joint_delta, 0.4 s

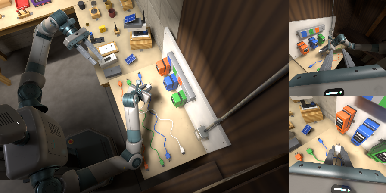R joints 57 1 -49 100 -147 91 26, 689 144 120, 53 44 -73, 63 -78 -1, 24. L joints 59 73 -13 125 -58 71 15, 467 265 398, 38 -80 -47, -75 -56 35, 39. Torso joints 692. Base. Camera 522 -335 1278, 10 34 -93, 93 -37 -3

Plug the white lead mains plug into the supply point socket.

R539636451649516567611476 L502500500499500501500500
